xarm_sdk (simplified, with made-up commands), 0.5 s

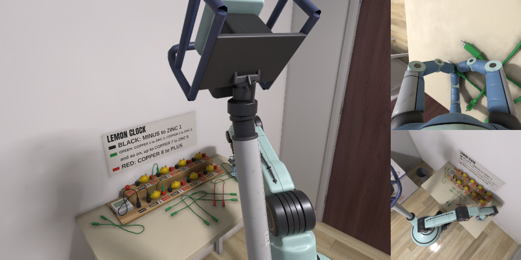R 371 -336 4, -50 18 -85, 79 -29 -53, 9, tips 0 -13 130, 12 4 132, -11 5 132. Base. Camera -300 563 697, 72 -60 -34, -65 -76 -4
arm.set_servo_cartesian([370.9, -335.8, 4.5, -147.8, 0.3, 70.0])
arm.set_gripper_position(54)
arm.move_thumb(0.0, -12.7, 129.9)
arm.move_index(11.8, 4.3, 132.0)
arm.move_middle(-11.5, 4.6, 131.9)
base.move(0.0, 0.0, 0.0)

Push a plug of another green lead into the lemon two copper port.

arm.set_servo_cartesian([369.8, -335.7, 0.7, -147.4, 0.4, 70.0])
arm.set_gripper_position(0)
arm.move_thumb(0.0, -10.5, 129.9)
arm.move_index(1.8, 2.3, 126.1)
arm.move_middle(-2.3, 2.6, 125.9)
